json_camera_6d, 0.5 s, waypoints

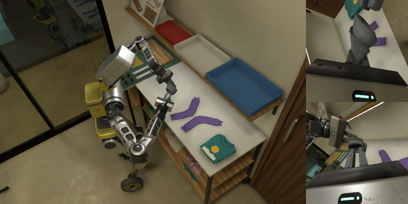R 100 -46 1659, 32 -63 71, 93 36 -10, 12. L 139 -103 1736, 65 69 32, -69 36 63, 13. Base. Camera 2331, -11 -64 -76
{"right": {"position": [0.100, -0.046, 1.659], "rotation": [0.193, -0.689, -0.699, 0.928, 0.359, -0.097], "gripper": 0.012}, "left": {"position": [0.139, -0.103, 1.736], "rotation": [-0.314, 0.631, -0.710, -0.691, 0.361, 0.626], "gripper": 0.013}, "base": [0.000, 0.000, 0.000]}

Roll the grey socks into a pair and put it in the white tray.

{"right": {"position": [0.100, -0.046, 1.659], "rotation": [0.193, -0.688, -0.699, 0.928, 0.359, -0.096], "gripper": 0.012}, "left": {"position": [0.141, -0.108, 1.741], "rotation": [-0.314, 0.632, -0.709, -0.690, 0.360, 0.627], "gripper": 0.007}, "base": [0.000, 0.000, 0.000]}
